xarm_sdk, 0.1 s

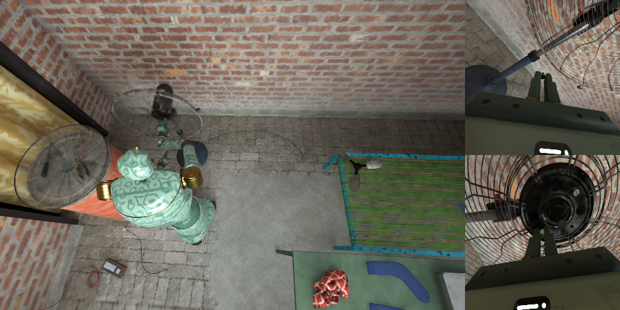R 662 0 996, 99 -16 2, 0 12 99, 9. L 507 84 721, 93 -26 -25, -3 -74 67, 9. Base. Camera -331 -459 2359, 40 -2 -91, -14 -99 -4
right.set_servo_cartesian([662.1, 0.3, 995.6, 88.6, 6.9, 80.6])
right.set_gripper_position(68)
left.set_servo_cartesian([506.8, 84.4, 721.0, 110.2, -44.2, 59.8])
left.set_gripper_position(68)
base.move(0.0, 0.0, 0.0)

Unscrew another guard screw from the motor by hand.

right.set_servo_cartesian([658.8, 1.2, 996.2, 88.7, 12.6, 80.6])
right.set_gripper_position(0)
left.set_servo_cartesian([507.0, 84.1, 720.9, 110.3, -44.2, 59.7])
left.set_gripper_position(0)
base.move(0.1, 0.0, 0.0)
